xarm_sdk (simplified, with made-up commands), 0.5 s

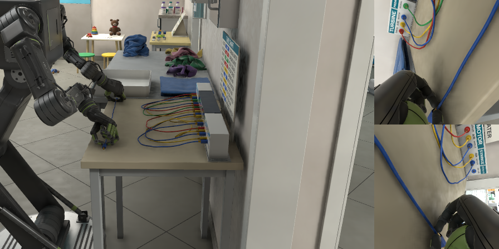R 303 -212 0, 1 -56 -83, 100 2 0, 0, tips 18 36 106, 19 55 107, 7 44 64, -9 41 57, -21 40 52. L 288 345 0, 2 55 -84, -100 4 0, 0, tips 18 -36 106, 19 -55 107, 6 -43 64, -10 -41 57, -22 -41 52. Base. Camera 500 -1598 597, 7 94 -34, 100 -6 3
right.set_servo_cartesian([303.3, -212.0, -0.1, -179.8, 34.1, 91.0])
right.set_gripper_position(0)
right.move_thumb(17.5, 36.4, 105.8)
right.move_index(19.0, 55.0, 106.8)
right.move_middle(6.8, 43.5, 64.5)
right.move_ring(-9.4, 40.9, 57.3)
right.move_little(-21.0, 39.7, 52.2)
left.set_servo_cartesian([288.3, 345.4, 0.1, 179.9, 33.1, -92.2])
left.set_gripper_position(0)
left.move_thumb(17.8, -35.9, 105.9)
left.move_index(18.8, -54.8, 107.2)
left.move_middle(6.2, -43.4, 63.6)
left.move_ring(-9.7, -41.3, 57.3)
left.move_little(-21.6, -40.9, 51.8)
base.move(0.0, 0.0, 0.0)

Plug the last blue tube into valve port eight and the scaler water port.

right.set_servo_cartesian([326.8, -215.8, 16.4, -179.4, 39.6, 98.7])
right.move_thumb(17.8, 38.2, 105.0)
right.move_index(19.0, 52.8, 106.0)
right.move_middle(6.8, 44.5, 65.3)
right.move_ring(-10.0, 42.6, 58.6)
right.move_little(-21.3, 40.6, 52.6)
left.set_servo_cartesian([326.6, 332.2, 11.6, 179.1, 37.6, -111.2])
left.move_thumb(17.5, -39.9, 104.1)
left.move_index(19.8, -50.8, 105.4)
left.move_middle(6.2, -44.4, 62.9)
left.move_ring(-10.7, -43.0, 56.7)
left.move_little(-21.3, -41.0, 51.6)
base.move(0.0, -0.1, 0.0)
